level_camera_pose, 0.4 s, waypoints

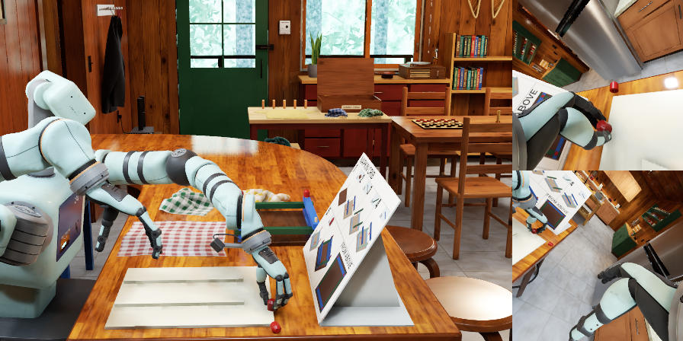R -210 384 1004, 0 100 0, 98 0 -20, 81, tips 13 -10 103, 18 89 104, 3 90 105. L 34 603 1256, 0 100 0, -77 0 64, 13, tips 12 -25 104, 18 -50 105, 3 -49 105. Base. Camera 1626, 0 24 97, 100 0 0
R448596501500600500598500480081t500500500i500500500m500500500 L508651564500600500423500564013t500500500i500500500m500500500 B500500500

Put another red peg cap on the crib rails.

R448596501500600500598500481081 L509650564500600500423500564000t501496499i500504499 B499500500
